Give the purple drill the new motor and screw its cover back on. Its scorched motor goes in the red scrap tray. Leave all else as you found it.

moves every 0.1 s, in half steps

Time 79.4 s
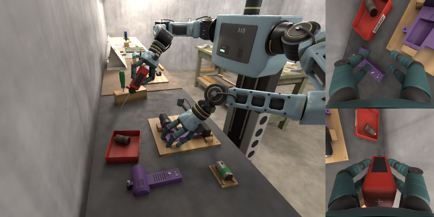C530 R468566434449576461420441489033t519475630i519524630m481524630r481473630e496521532 L507597365439580500564549559042t519529631i519471631m481471631r481529632e605543331

L619494449501528494500
L621494446503528491500
L623494446504528489500
L623494446506528491500
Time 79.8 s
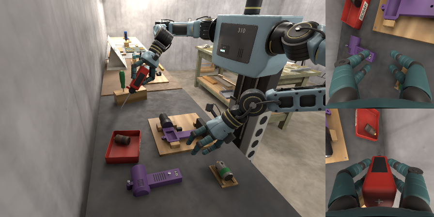C530 R468566433449576461420441489033t519475630i519524630m481524630r481473630e496521532 L528597355444582511576545547042t519529631i519471631m481471631r481529632e626527330

L621494446506528491500
L621492446505528491500e575418536
L620492444505528491500e570432541
L613492450505526491500
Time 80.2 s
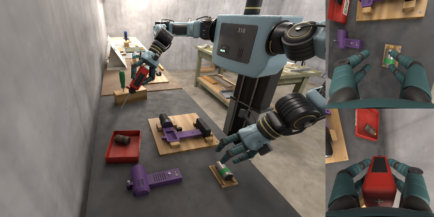C530 R468566433449576461420441489033t519475630i519524630m481524630r481473630e496521532 L552595345453585524586539533042t519529631i519471631m481471631r481529632e644509338

L577494466503518495500
L540496483
hold
hold
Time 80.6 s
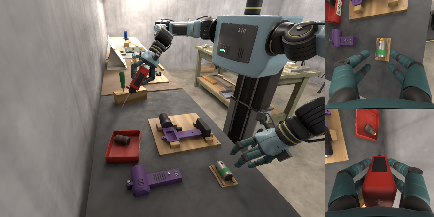C530 R468566433449577461420441489033t519475630i519524630m481524630r481473630e496521532 L557595343454585526588538530042t519529631i519471631m481471631r481529632e646507339

hold
hold
hold
hold
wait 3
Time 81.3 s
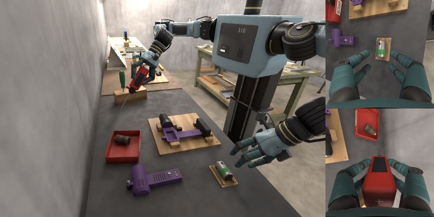C530 R468566433449577461420441489033t519475630i519524630m481524630r481473630e496521532 L557595342455585526588538530042t519529631i519471631m481471631r481529632e646507339

L501498504
hold
L501500504
hold
hold
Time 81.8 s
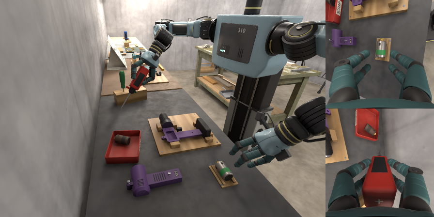C530 R468566433449576461420441489033t519475630i519524630m481524630r481473630e496521532 L557595343455585526588538530042t519529631i519471631m481471631r481529632e646507339

hold
L493508507493500485500
L484518513485500472500
L474526515479500463500
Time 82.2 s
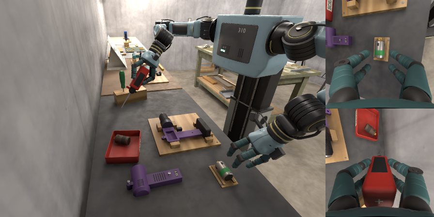C530 R469566434449576461420441489033t519475630i519524630m481524630r481473630e496521532 L556598344464591522591529528042t519529631i519471631m481471631r481529632e643509337

L472526513477500461500
L471526511477500461500
L474526513475498462500
L476526512477498463500
